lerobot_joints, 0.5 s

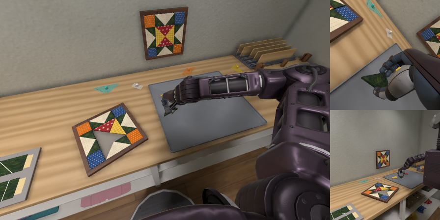R joints 91 58 -105 128 47 -61 68, 460 -146 80, 0 -1 -100, 97 25 0, 29, tips 12 18 105, 20 59 105, 5 60 105, -8 35 51, -18 33 47. Torso joints 628. Base. Head -17 52. Camera 123 -25 522, 59 -18 -78, -29 -96 0
{"j1.pos": 90.9, "j2.pos": 58.1, "j3.pos": -104.7, "j4.pos": 127.6, "j5.pos": 47.0, "j6.pos": -61.3, "j7.pos": 67.8, "grip.pos": 36, "thumb_x.pos": 12.0, "thumb_y.pos": 18.1, "thumb_z.pos": 104.5, "index_x.pos": 19.9, "index_y.pos": 59.3, "index_z.pos": 105.3, "middle_x.pos": 4.7, "middle_y.pos": 60.0, "middle_z.pos": 105.2, "ring_x.pos": -8.0, "ring_y.pos": 34.8, "ring_z.pos": 50.9, "little_x.pos": -17.8, "little_y.pos": 33.2, "little_z.pos": 46.5, "t1.pos": 627.7, "forward.pos": 0.0, "left.pos": 0.0, "turn_left.pos": 0.0, "pan.pos": -17.1, "tilt.pos": 51.6}

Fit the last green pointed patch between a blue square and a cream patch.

{"j1.pos": 88.3, "j2.pos": 40.2, "j3.pos": -101.7, "j4.pos": 127.1, "j5.pos": 47.6, "j6.pos": -61.6, "j7.pos": 64.9, "grip.pos": 18, "thumb_x.pos": 12.6, "thumb_y.pos": 22.1, "thumb_z.pos": 103.5, "index_x.pos": 20.2, "index_y.pos": 56.8, "index_z.pos": 104.6, "middle_x.pos": 4.7, "middle_y.pos": 57.6, "middle_z.pos": 104.6, "ring_x.pos": -8.1, "ring_y.pos": 34.9, "ring_z.pos": 50.7, "little_x.pos": -17.6, "little_y.pos": 33.2, "little_z.pos": 46.5, "t1.pos": 627.7, "forward.pos": 0.0, "left.pos": -0.1, "turn_left.pos": 0.0, "pan.pos": -17.1, "tilt.pos": 51.6}
